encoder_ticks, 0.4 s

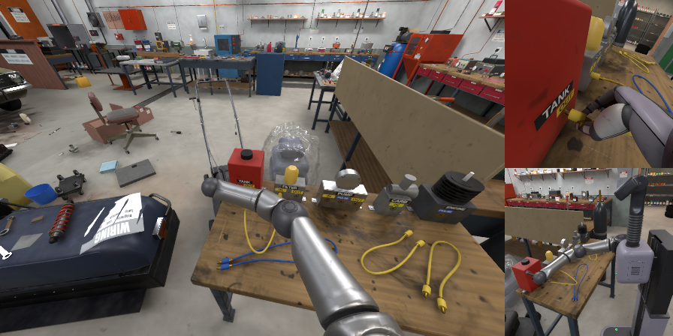R joints 80 7 84 53 46 108 -7, 619 -109 54, 52 -25 -82, -44 -90 0, 3, tips 12 29 104, 13 51 106, 6 38 53, -8 36 47. Torso joints 770. Base. Camera 134 -20 613, 75 -17 -64, -22 -98 0
2959,2125,3004,2655,2571,3276,1972,3,12,29,104,13,51,106,6,38,53,-8,36,47,770,0,0,2048

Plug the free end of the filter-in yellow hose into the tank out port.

2964,2110,3020,2593,2577,3223,1949,0,17,57,91,19,22,91,6,38,53,-8,36,47,770,0,0,2048
